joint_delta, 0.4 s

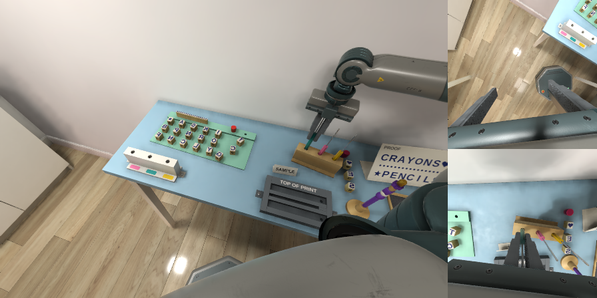R joints 82 85 -88 125 -95 85 -92, 423 -474 135, 1 0 -100, -74 -67 0, 11. L joints 117 76 -84 116 -69 115 -135, 424 457 390, 0 0 -100, 0 -100 0, 128. Torso joints 827. Base. Camera 124 -26 636, 57 -21 -80, -35 -94 0

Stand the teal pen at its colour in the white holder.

R610403505526583586610496 L505497497495502502499500 T497 B500500500
